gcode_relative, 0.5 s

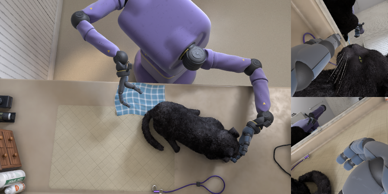R 513 205 103, -10 93 -36, 99 7 -8, 71, tips 18 -3 105, 26 83 106, 7 83 106. L 332 656 140, 75 -63 20, -65 -67 35, 28, tips 55 -86 63, 26 -129 85, 7 -129 85. Camera 641 425 1199, -15 -17 -97, -73 68 0

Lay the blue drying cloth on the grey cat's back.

T1 G91 G1 X24.1 Y-110.8 Z17.7 A-4.9 B-1.0 C-7.4 S70.5
T2 G91 G1 X-4.9 Y12.0 Z1.6 A0.0 B0.0 C0.0 S26.1
T2 M100 (thumb) 0.0 -0.7 0.4
T2 M100 (middle) 0.0 -0.6 -1.1
